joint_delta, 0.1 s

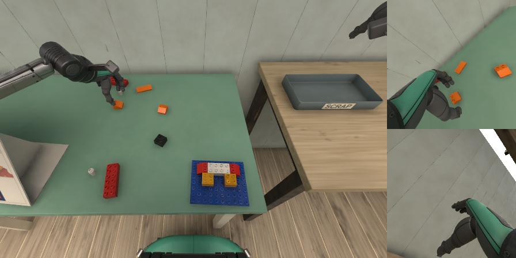R joints 24 57 5 112 21 -35 38, 636 -405 339, 81 -7 -58, 58 -5 82, 96, tips 15 -12 123, 21 106 124, 4 106 125, -13 107 122, -28 104 102. L joints 74 59 -70 95 56 -56 36, 611 273 81, -1 0 -100, -100 9 1, 58, tips 15 -10 124, 24 -83 125, 6 -83 125, -10 -40 66, -22 -40 59. Torso joints 195. Base. Head 0 43. Camera 161 0 491, 59 0 -81, 0 -100 0

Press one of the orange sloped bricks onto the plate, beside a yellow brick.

L497475500445471497531500t500500500i500500500m500500500r500500500l500500499 B500500500 E499499
